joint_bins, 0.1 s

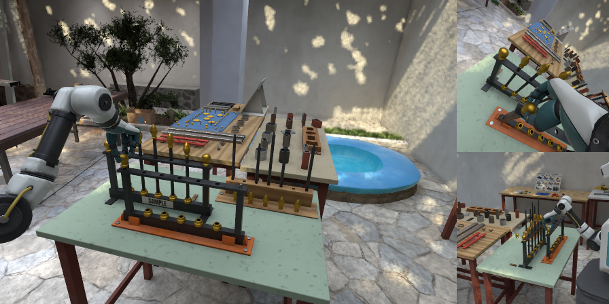R joints 37 29 106 35 -100 1, 549 -343 251, 1 1 -100, 99 17 1, 21, tips 16 28 124, 23 64 125, 4 64 125, -10 43 55, -22 42 51. Torso joints 317. Base. Camera -11 -945 585, 85 37 -38, 41 -91 4

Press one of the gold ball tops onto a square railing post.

127 128 128 128 130 128 18 128 128 128 128 128 128 128 128 128 128 128 128 128 128 128 128 128 128 128
